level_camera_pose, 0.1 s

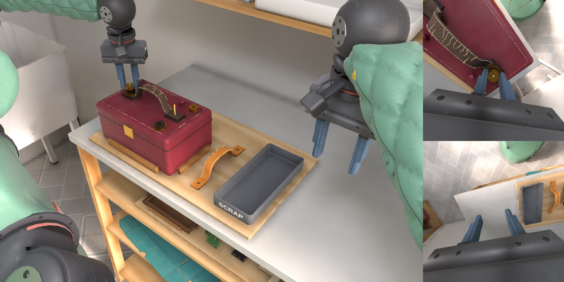R 192 396 451, 0 100 0, -77 0 64, 50. L -231 535 923, 0 100 0, -100 0 8, 25. Camera 708, -1 63 78, 100 1 0
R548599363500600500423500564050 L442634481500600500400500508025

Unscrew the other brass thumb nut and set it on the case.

L442634481500600500405500468040
